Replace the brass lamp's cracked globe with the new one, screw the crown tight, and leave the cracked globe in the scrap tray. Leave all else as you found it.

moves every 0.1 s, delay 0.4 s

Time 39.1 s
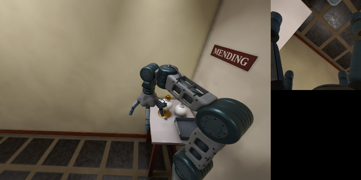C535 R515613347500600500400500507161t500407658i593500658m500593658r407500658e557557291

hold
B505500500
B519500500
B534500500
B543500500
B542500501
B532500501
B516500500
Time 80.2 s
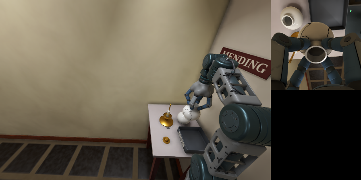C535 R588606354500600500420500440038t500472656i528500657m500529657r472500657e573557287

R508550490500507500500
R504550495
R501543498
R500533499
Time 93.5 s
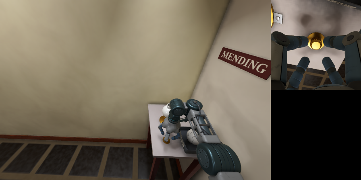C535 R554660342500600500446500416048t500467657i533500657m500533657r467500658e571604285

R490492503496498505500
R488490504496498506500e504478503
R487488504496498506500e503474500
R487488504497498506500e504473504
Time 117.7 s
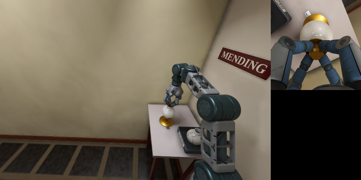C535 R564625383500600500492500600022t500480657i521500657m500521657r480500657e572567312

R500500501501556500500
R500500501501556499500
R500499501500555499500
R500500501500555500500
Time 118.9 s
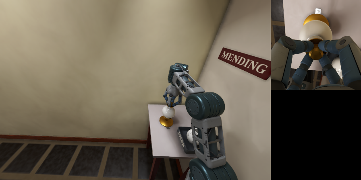C535 R564625383500600500569500428022t500480657i520500657m500521657r480500657e563569317

R500500499500501500500t500491499i509500499m500508499r491500499
Rt500493500i507500500m500507500
Rm500504500r495500500
Ri501500500
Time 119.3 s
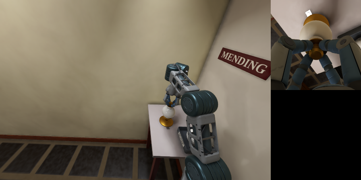C535 R564625383500600500523500403026t500478657i523500658m500523658r478500658e560569320

R500500500500494500500
R500500500500482500500
R500500500500468500500
R501500500500455500500r501500500
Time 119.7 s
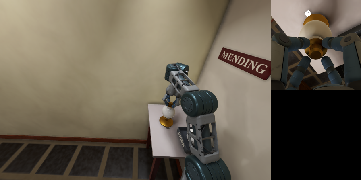C535 R564625383500600500522500402041t500471657i530500657m500530657r470500657e560569320

R501500500500448500500
R500499500500445500500
R500499500500444500500
R500499500500444501500
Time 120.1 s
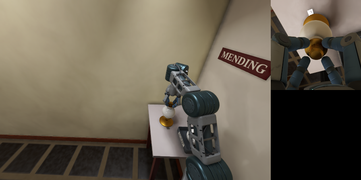C535 R564625383500600500546500411041t500470657i530500657m500530657r469500658e561569319

R500499500500444501500
R500499500500444501500
R500499501500445500500
R501499501500445500500
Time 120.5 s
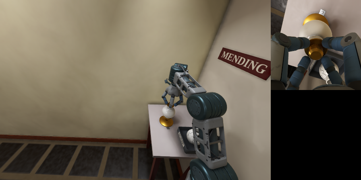C535 R564625383501600500595499470041t500470657i530500657m500530657r470500657e565568315

R500498501500444501500
R501498500500444501500
R501499500500444501500
R500500501500445500500
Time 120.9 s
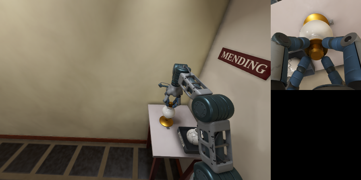C535 R564625383501600500587500550041t500470657i530500657m500530657r470500657e568568313

R500500500500445500500
R500501500500444500500
R499501500500444500500t500504500i495500500m500496500r505500500
R499501500500444501500
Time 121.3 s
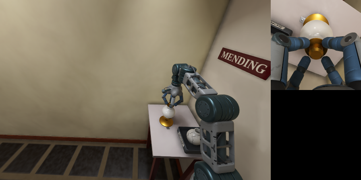C535 R564625383500600500522500598041t500470657i530500657m500530657r470500657e571568312

R500501499500448501500t500504500m500495500r505500500
R499501500500454500500t500504500i495500500m500495500r505500500
R500500500500463500500t500504500i495500500m500496500r505500500
R501500500499474500500t500504500m500495500r505500500
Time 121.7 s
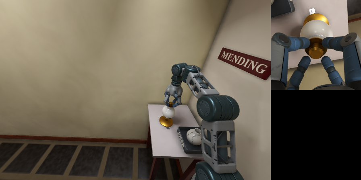C535 R564624383501600500444500583040t500471657i529500657m500530657r471500658e574569314

R500500500500487500500t500504500i501500500m500495500r505500500
R500500500500502500500t500499500i501500500m500495500r501500500
R500500500500517500500t500503499i494500498m500496499r505500498
R500501500500530500500t500510495i483500492m500485492r516500491
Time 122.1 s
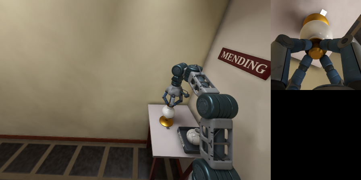C535 R564625383500600500404500528029t500477657i524500657m500524657r477500658e574569316

R500500499500540500500t500515493i477500489m500480489r522500488
R500500500500549500500t500516492i476500487m500478487r524500486
R500500500500554500500t500517491i474500485m500475485r526500484
R500499500500556500500t500519490i471500483m500473483r529500482
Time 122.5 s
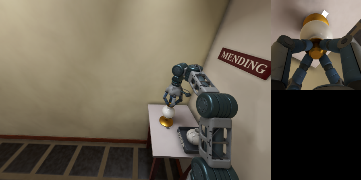C535 R564625383500600500404500527025t500477657i523500658m500521658r479500658e574568316

R500499500500556500500r528500483
R499499500500556500500t500518490e496502496
R500499500500556500500e498506498
R499499500500555500500
